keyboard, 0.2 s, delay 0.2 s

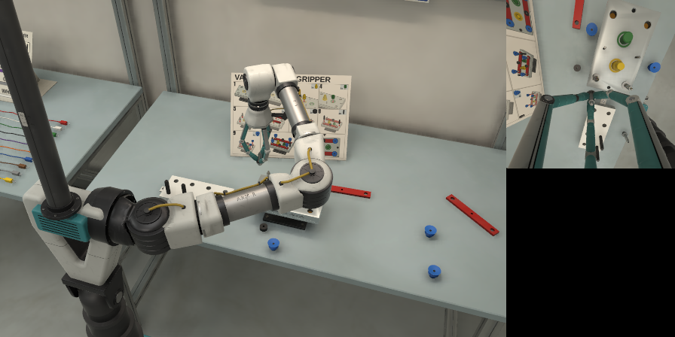R -4 1075 1198, 0 100 0, -56 0 -83, 7, tips 0 -9 199, 10 6 199, -7 4 199. Base. Camera 1246, -2 68 73, 100 2 0

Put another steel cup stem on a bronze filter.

> d43 s16 x7
